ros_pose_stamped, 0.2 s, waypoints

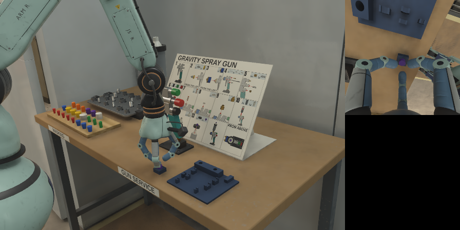R 327 -174 811, 0 1 -100, -96 29 0, 23, tips 0 -20 132, 17 10 133, -17 10 132. Base. Camera -192 -827 1268, 63 70 -35, 72 -69 -7
pose: {position: {x: 0.3274, y: -0.1744, z: 0.8110}, orientation: {x: -0.596, y: 0.803, z: 0.003, w: 0.003}}
gripper: {position: 0.0235}
thumb: {thumb_x: 0.0000, thumb_y: -0.0199, thumb_z: 0.1324}
index: {index_x: 0.0174, index_y: 0.0096, index_z: 0.1327}
middle: {middle_x: -0.0169, middle_y: 0.0096, middle_z: 0.1320}
base: {forward: 0.0000, left: 0.0000, turn_left: 0.000}

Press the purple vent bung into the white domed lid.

pose: {position: {x: 0.3277, y: -0.1746, z: 0.7979}, orientation: {x: -0.600, y: 0.800, z: 0.000, w: 0.002}}
gripper: {position: 0.0145}
thumb: {thumb_x: 0.0000, thumb_y: -0.0149, thumb_z: 0.1324}
index: {index_x: 0.0124, index_y: 0.0076, index_z: 0.1327}
middle: {middle_x: -0.0129, middle_y: 0.0076, middle_z: 0.1330}
base: {forward: 0.0007, left: -0.0004, turn_left: 0.000}
